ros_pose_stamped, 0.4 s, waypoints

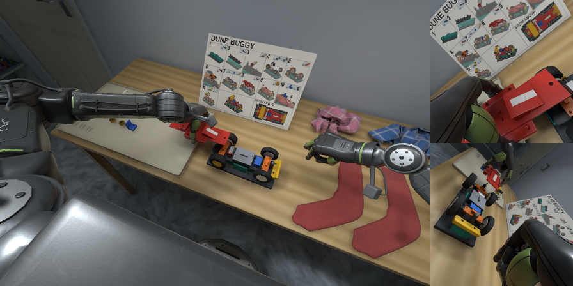R 491 -136 107, 22 23 -95, 19 94 27, 0, tips 21 44 80, 17 46 124, 6 43 75, -10 40 66, -22 39 60. L 458 239 110, 0 0 -100, -100 0 0, 88, tips 16 3 124, 23 -100 125, 6 -99 125, -10 -43 55, -22 -42 51. Base. Head 22 55. Camera 90 28 623, 53 22 -82, 38 -93 0
right_pose: {position: {x: 0.4913, y: -0.1363, z: 0.1067}, orientation: {x: 0.110, y: 0.981, z: 0.126, w: 0.100}}
right_gripper: {position: 0.0000}
right_thumb: {thumb_x: 0.0209, thumb_y: 0.0441, thumb_z: 0.0804}
right_index: {index_x: 0.0174, index_y: 0.0464, index_z: 0.1241}
right_middle: {middle_x: 0.0057, middle_y: 0.0431, middle_z: 0.0746}
right_ring: {ring_x: -0.0098, ring_y: 0.0403, ring_z: 0.0662}
right_little: {little_x: -0.0224, little_y: 0.0390, little_z: 0.0596}
left_pose: {position: {x: 0.4583, y: 0.2388, z: 0.1100}, orientation: {x: -0.707, y: 0.708, z: 0.002, w: 0.002}}
left_gripper: {position: 0.0878}
left_thumb: {thumb_x: 0.0163, thumb_y: 0.0033, thumb_z: 0.1244}
left_index: {index_x: 0.0232, index_y: -0.0995, index_z: 0.1254}
left_middle: {middle_x: 0.0062, middle_y: -0.0994, middle_z: 0.1252}
left_ring: {ring_x: -0.0100, ring_y: -0.0433, ring_z: 0.0554}
left_little: {little_x: -0.0219, little_y: -0.0418, little_z: 0.0510}
base: {forward: 0.0000, left: 0.0000, turn_left: 0.000}
head: {pan: 0.388, tilt: 0.955}

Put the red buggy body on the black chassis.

right_pose: {position: {x: 0.4916, y: -0.1380, z: 0.1062}, orientation: {x: 0.109, y: 0.981, z: 0.120, w: 0.102}}
right_thumb: {thumb_x: 0.0209, thumb_y: 0.0437, thumb_z: 0.0797}
right_index: {index_x: 0.0170, index_y: 0.0470, index_z: 0.1246}
right_middle: {middle_x: 0.0059, middle_y: 0.0436, middle_z: 0.0749}
right_ring: {ring_x: -0.0098, ring_y: 0.0403, ring_z: 0.0661}
right_little: {little_x: -0.0224, little_y: 0.0390, little_z: 0.0595}
left_pose: {position: {x: 0.4504, y: 0.1378, z: 0.1220}, orientation: {x: -0.703, y: 0.711, z: 0.002, w: 0.002}}
left_gripper: {position: 0.0728}
left_thumb: {thumb_x: 0.0169, thumb_y: -0.0097, thumb_z: 0.1256}
left_index: {index_x: 0.0227, index_y: -0.0929, index_z: 0.1262}
left_middle: {middle_x: 0.0063, middle_y: -0.0929, middle_z: 0.1254}
left_ring: {ring_x: -0.0101, ring_y: -0.0437, ring_z: 0.0552}
left_little: {little_x: -0.0214, little_y: -0.0414, little_z: 0.0513}
base: {forward: 0.0000, left: 0.0001, turn_left: 0.000}
